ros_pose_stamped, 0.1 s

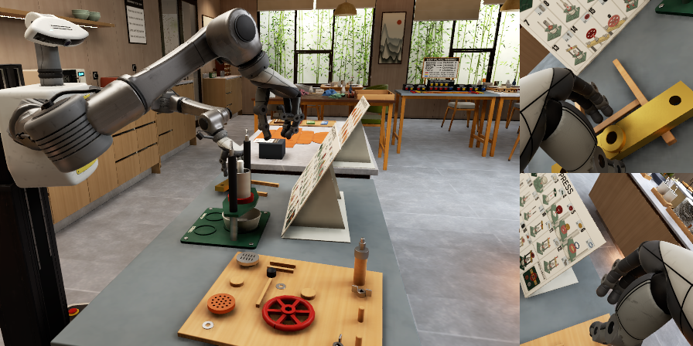R 657 -396 332, 0 0 -100, 94 35 0, 32, tips 15 27 134, 26 75 136, 6 75 135, -11 44 71. L 594 225 48, 0 0 -100, -84 54 0, 58, tips 13 -14 134, 25 -88 135, 7 -88 135, -11 -43 71. Base. Camera 511 -1221 492, 12 95 -29, 99 -13 -1
right_pose: {position: {x: 0.6572, y: -0.3956, z: 0.3325}, orientation: {x: -0.571, y: -0.821, z: 0.001, w: 0.000}}
right_gripper: {position: 0.0319}
right_thumb: {thumb_x: 0.0146, thumb_y: 0.0267, thumb_z: 0.1342}
right_index: {index_x: 0.0258, index_y: 0.0748, index_z: 0.1355}
right_middle: {middle_x: 0.0063, middle_y: 0.0748, middle_z: 0.1355}
right_ring: {ring_x: -0.0107, ring_y: 0.0436, ring_z: 0.0712}
left_pose: {position: {x: 0.5938, y: 0.2249, z: 0.0478}, orientation: {x: -0.482, y: 0.876, z: -0.001, w: 0.001}}
left_gripper: {position: 0.0575}
left_thumb: {thumb_x: 0.0126, thumb_y: -0.0139, thumb_z: 0.1340}
left_index: {index_x: 0.0254, index_y: -0.0876, index_z: 0.1351}
left_middle: {middle_x: 0.0070, middle_y: -0.0877, middle_z: 0.1354}
left_ring: {ring_x: -0.0105, ring_y: -0.0434, ring_z: 0.0711}
base: {forward: 0.0000, left: 0.0000, turn_left: 0.000}

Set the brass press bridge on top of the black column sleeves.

right_pose: {position: {x: 0.6573, y: -0.3953, z: 0.3327}, orientation: {x: -0.571, y: -0.821, z: 0.001, w: 0.000}}
right_gripper: {position: 0.0320}
right_thumb: {thumb_x: 0.0148, thumb_y: 0.0266, thumb_z: 0.1342}
right_index: {index_x: 0.0258, index_y: 0.0747, index_z: 0.1356}
right_ring: {ring_x: -0.0113, ring_y: 0.0431, ring_z: 0.0706}
left_pose: {position: {x: 0.5936, y: 0.2246, z: 0.0318}, orientation: {x: -0.482, y: 0.876, z: -0.001, w: 0.002}}
left_gripper: {position: 0.0576}
left_thumb: {thumb_x: 0.0122, thumb_y: -0.0139, thumb_z: 0.1339}
left_index: {index_x: 0.0254, index_y: -0.0877, index_z: 0.1352}
left_ring: {ring_x: -0.0105, ring_y: -0.0435, ring_z: 0.0708}
base: {forward: -0.0002, left: 0.0000, turn_left: 0.000}
